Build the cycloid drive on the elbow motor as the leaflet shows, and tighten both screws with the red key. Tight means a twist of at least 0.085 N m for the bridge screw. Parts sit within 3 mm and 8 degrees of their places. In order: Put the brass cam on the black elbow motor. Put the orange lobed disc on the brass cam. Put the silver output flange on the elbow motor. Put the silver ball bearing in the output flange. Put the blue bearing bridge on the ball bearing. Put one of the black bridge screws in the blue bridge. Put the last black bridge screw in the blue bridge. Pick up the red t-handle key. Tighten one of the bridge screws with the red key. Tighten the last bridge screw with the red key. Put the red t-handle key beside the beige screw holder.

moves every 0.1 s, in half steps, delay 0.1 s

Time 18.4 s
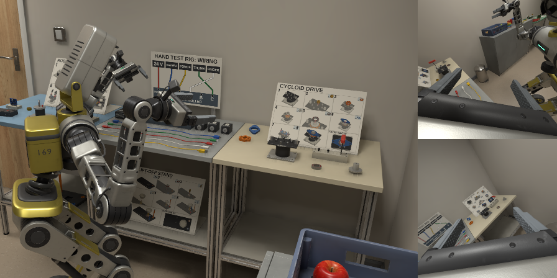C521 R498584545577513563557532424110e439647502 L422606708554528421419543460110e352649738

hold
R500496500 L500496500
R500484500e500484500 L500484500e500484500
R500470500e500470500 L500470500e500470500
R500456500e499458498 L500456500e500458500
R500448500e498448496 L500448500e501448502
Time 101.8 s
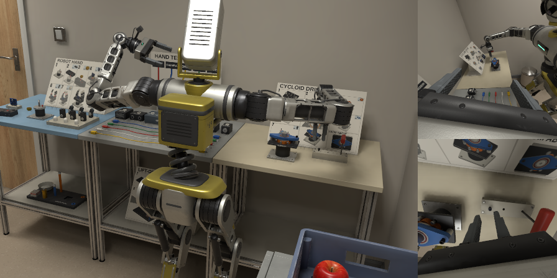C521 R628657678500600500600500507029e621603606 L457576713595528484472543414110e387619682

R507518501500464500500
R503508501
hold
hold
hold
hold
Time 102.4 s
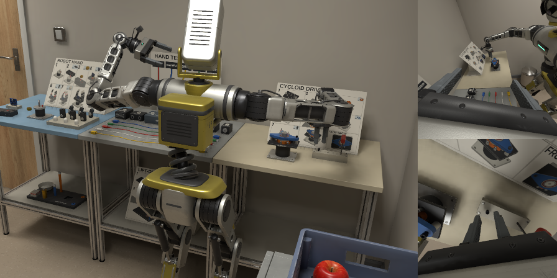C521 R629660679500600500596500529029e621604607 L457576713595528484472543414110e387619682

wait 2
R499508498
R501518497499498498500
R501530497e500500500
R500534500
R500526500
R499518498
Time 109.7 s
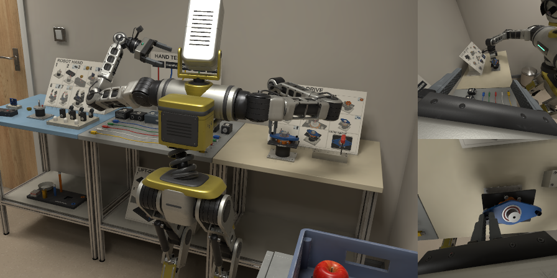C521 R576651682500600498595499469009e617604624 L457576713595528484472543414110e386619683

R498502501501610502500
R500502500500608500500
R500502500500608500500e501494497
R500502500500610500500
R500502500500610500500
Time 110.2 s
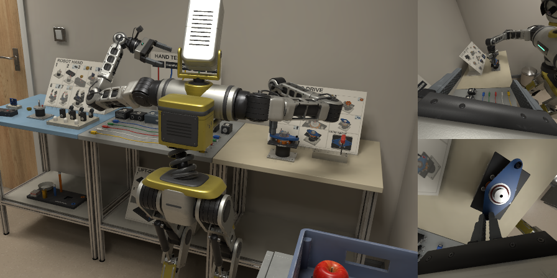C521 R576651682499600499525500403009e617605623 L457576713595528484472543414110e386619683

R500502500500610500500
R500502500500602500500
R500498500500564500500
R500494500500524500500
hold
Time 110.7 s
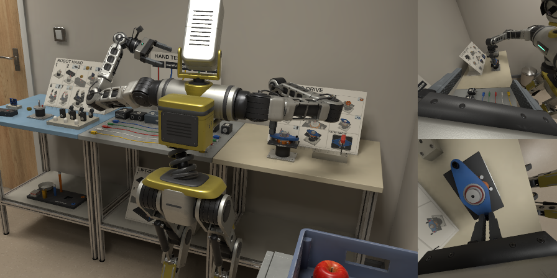C521 R576651682498600501441500419009e617605622 L457576713595528484472543414110e386619683

R500492500
hold
hold
R500492500500500500517
hold
hold
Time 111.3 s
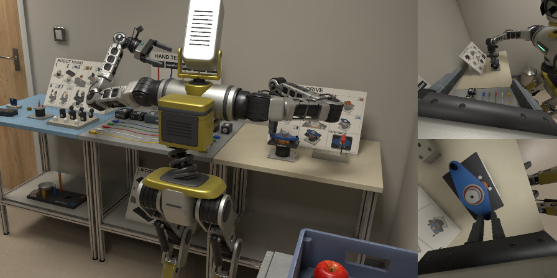C521 R576651682498600501440500420026e617605622 L457576713595528483472543414110e386619683

R499502498
R504492498500494500500
R512472497500482500500
R534458494500462500520
R565460489499438498500
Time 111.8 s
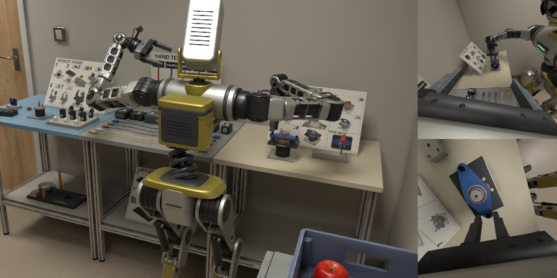C521 R578646682498600501447500415026e618604622 L457576713595528484472543414110e386619682

R589468485499426498500
R599478482500430500500
R601484482500436500500
R601490482499440498500
R602494483499442498500
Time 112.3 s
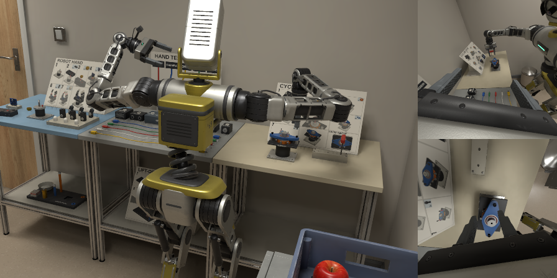C521 R603639677499600500506500400046e621601610 L457576713595528484472543414110e386619682

R602496483502442499500
R602498483502442499500
R604500483501442497500
R602502483499440498500e501490493
R598504483500436500500
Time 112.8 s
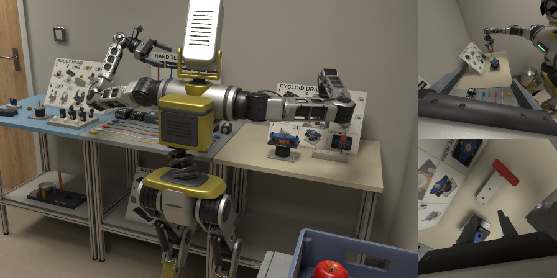C521 R630639673499600500556500417046e621600604 L457576713595528484472543414110e386619682

R589506485502434499500
R578510488501434497500
R558512492501444497500
R535516495501458497500
R517516499499476498500
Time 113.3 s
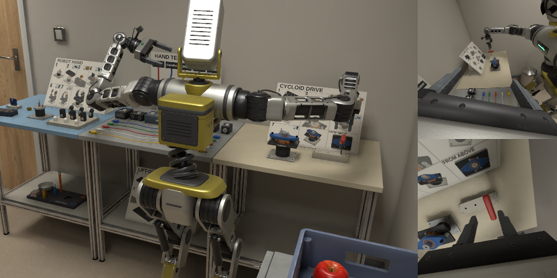C521 R650641670499600500591501458046e621599605 L457576713595528484472543414110e387619682

R504510500500490500500
hold
R500500500
hold
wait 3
R500512500
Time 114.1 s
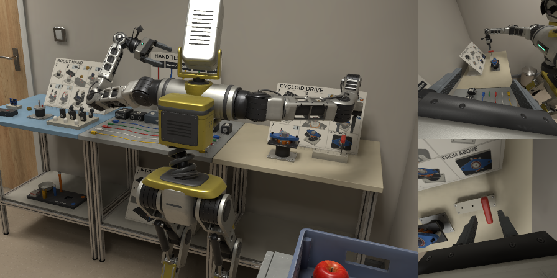C521 R652643670500600500594500465046e621599605 L457576713595528484472543414110e387619682

R500526500
R500544500
R501556502499500498500
R500560500
R500554500
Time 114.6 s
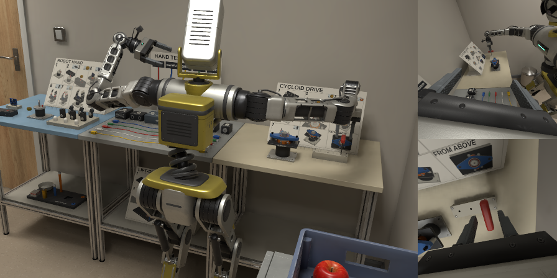C521 R652651670500600500594500465046e621602605 L457576713595528484472543414110e387619682

R500546500
R501538502
R500528500
R500518500
R500510500
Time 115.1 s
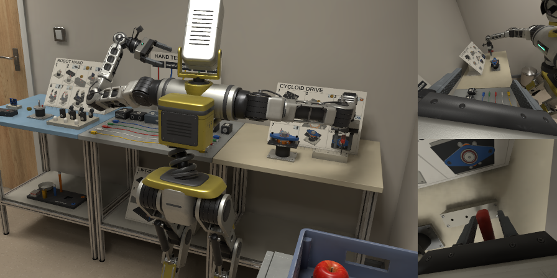C521 R652663670500600500594500465046e621605605 L457576713595528484472543414110e387619682

hold
hold
R500498500500500500460
R500498500500500500460
R500500500500500500460
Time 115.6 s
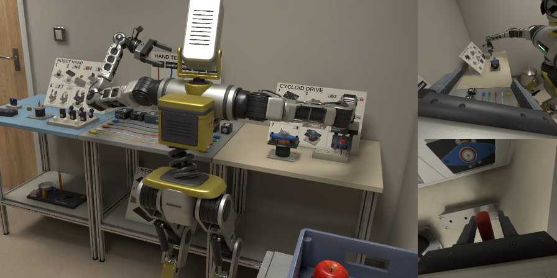C521 R652664670500600500594500465044e621606605 L457576713595528484472543414110e387619682

R500500500500500500483
hold
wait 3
R500476500
R498452501500494500500
R490450502500468500500
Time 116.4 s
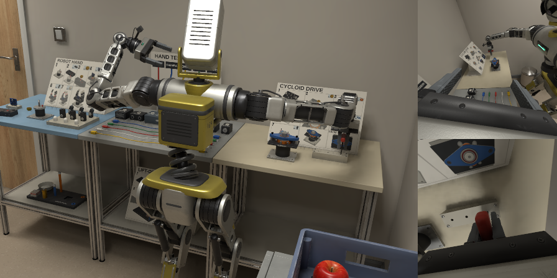C521 R652661670500600500594500466017e621605605 L457576713595528483472543414110e387619682

R477464503500438500500
R461472506500416500500
R449474507500404500500
R439472510499400503500
R431470513499400503500
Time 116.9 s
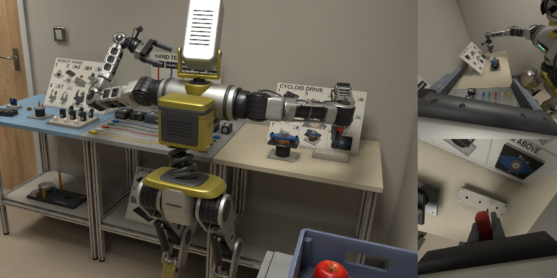C521 R642652671501600500595499532017e621603603 L457576713595528483472543414110e387619682

R425466513498402501500e501486497
R421464513500402500500
R414462514501400502500
R411464515499400503500
R411464515498402501500
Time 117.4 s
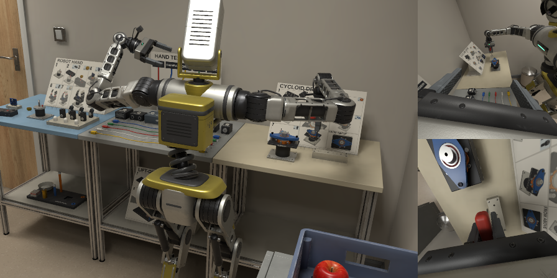C521 R621642675500600501531499595017e621600603 L457576713595528483472543414110e386619682

R411464515498402501500
R410466514500400500500
R412470515501400502500
R416476513499402503500e494492542
R421480513498402501500e491490543
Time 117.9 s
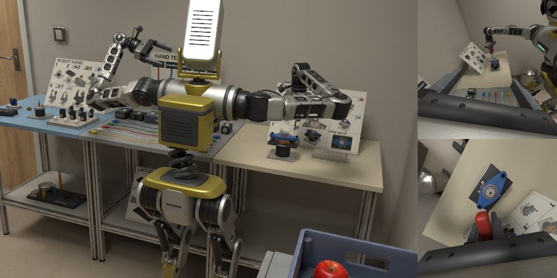C521 R597634678500600501443499582017e620599611 L457576713595528484472543414110e386619682

R429486512500400500500e490494542
R435494511500400500500e489482535
R443504510500400500500e492484527
R453510508500406500500e491496528
R469520505498428501500e495508518
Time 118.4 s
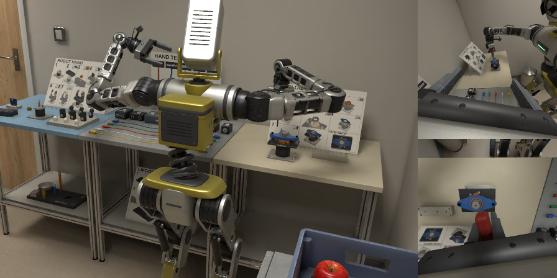C521 R580632681500600500400500504017e618595622 L457576713595528484472543414110e386619682

R484524503498452501500
R494516501501476502500
hold
hold
hold
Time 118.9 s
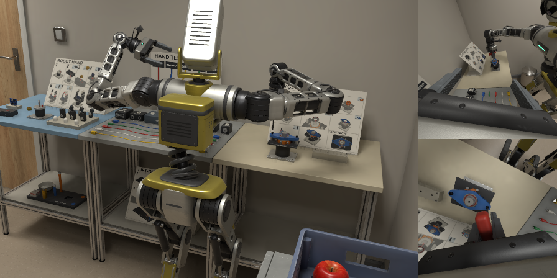C521 R576636681499600500403499474017e617597624 L457576713595528484472543414110e386619682

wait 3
R498508501499512498500
R499516503499524498500
R501518502500518500500
R500514500
R500510500
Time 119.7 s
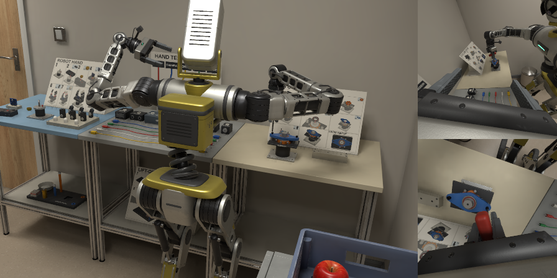C521 R576638682500600500401500485017e617598624 L457576713595528484472543414110e386619682

R500508500500506500500
R500504500500544500500
R500504500500584500500
R500504500500602500500
R500504500500606500500
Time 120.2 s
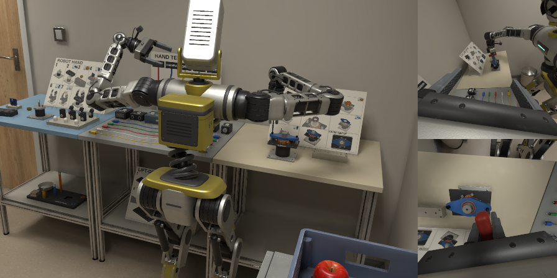C521 R576639682500600500401500516017e617598624 L457576713595528484472543414110e386619682

R500504500500608500500e501496502
R500504500500608500500
R500504500500608500500
R500504500500608500500
R500504500500608500500
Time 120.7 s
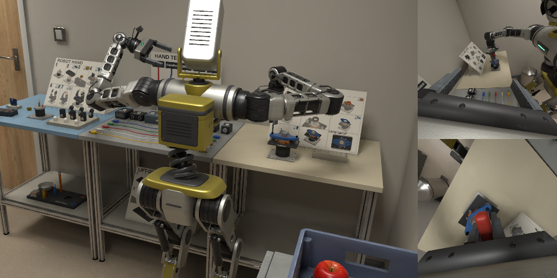C521 R576640682500600500458500591017e617598624 L457576713595528484472543414110e386619682

R500504500500608500500e499494498
R500504500498606501500
R500504500498606501500
R500504500500608500500
R499504498500608500500
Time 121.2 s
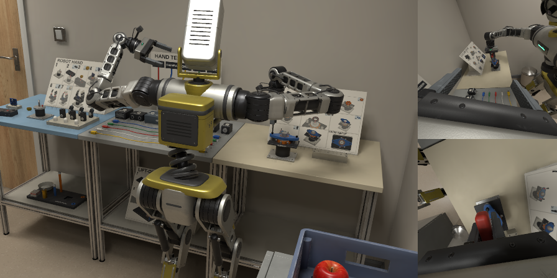C521 R576640682500600500552500585017e617597624 L457576713595528484472543414110e386619682

R500504500500608500500
R500504500500608500500e498492501
R500504500500608500500
R500504500500606500500
R500504500501606502500
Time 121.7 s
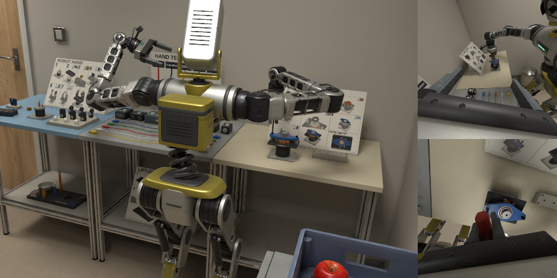C521 R576640682500600500600500504017e617596623 L457576713595528483472543414110e386619682

R500504500501608502500
R500504500500608500500
R500504500498608501500e501494497
R500504500500608500500
R499504498500608500500
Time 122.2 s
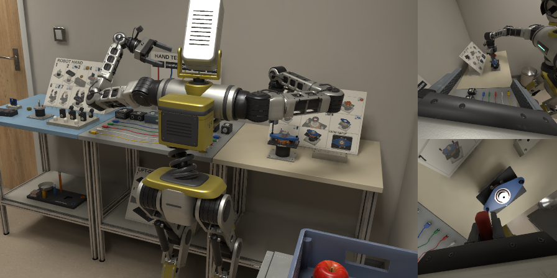C521 R576640682500600500559500419017e617596623 L457576713595528484472543414110e386619682

R500504500500606500500
R500504500501606502500
R500504500501608502500
R500504500500602500500
R498504501500564500500
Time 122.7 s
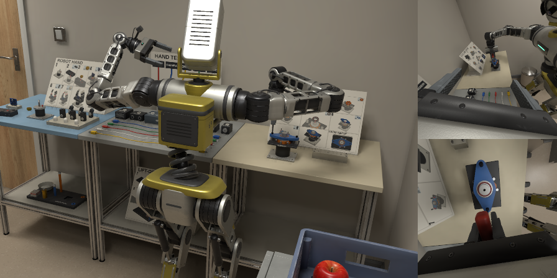C521 R577640682500600501465501406017e617596623 L457576713595528484472543414110e386619682

R500504500500524500500
hold
hold
R500496500500494500500e501492497
R500490500500482500500
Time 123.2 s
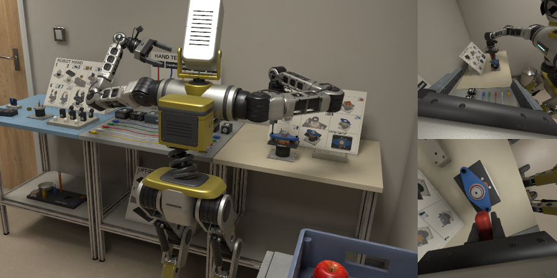C521 R576640682501600500440501420017e617596623 L457576713595528484472543414110e386619682

R498490501500448500500
R498494501500412500500
R500498500498394501500
R501498502500392500500
R500500500500390500500
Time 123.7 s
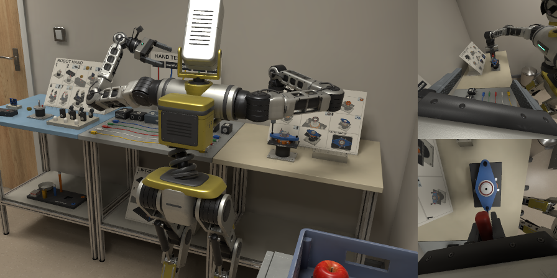C521 R576638682500600500493500400017e617595623 L457576713595528484472543414110e386619682

R500500500500390500500e501498497
R500500500500390500500
R500500500500392500500
R500500500500390500500
R498500501500390500500
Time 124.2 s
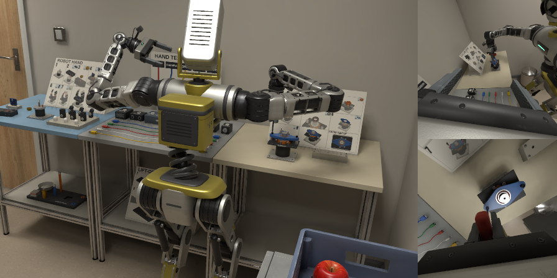C521 R576638682500600500581500441017e617596623 L457576713595528483472543414110e386619682

R498500501500390500500
R500500500500390500500
R500500500500390500500e501498497
R500500500500392500500
R500500500500392500500
